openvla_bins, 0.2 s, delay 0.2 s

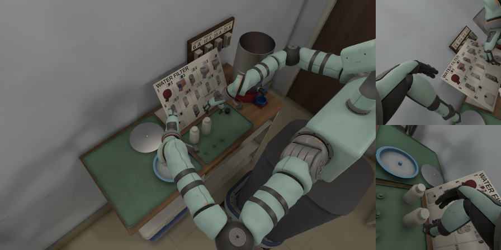R 123 -61 1110, 0 56 83, -100 -4 3, 48, tips 12 9 105, 18 70 105, 4 69 105. L -53 0 882, -5 7 100, 10 99 -7, 81, tips 13 11 103, 18 -89 104, 4 -89 105. Base. Camera 1870, 0 -55 -83

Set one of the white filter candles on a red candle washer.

124 130 131 128 128 128 151 128 128 128 128 128 128 128 128 128 128 128 128 128 128 128 255 128 128 128 128 128 128 128 128 128 128 128 128
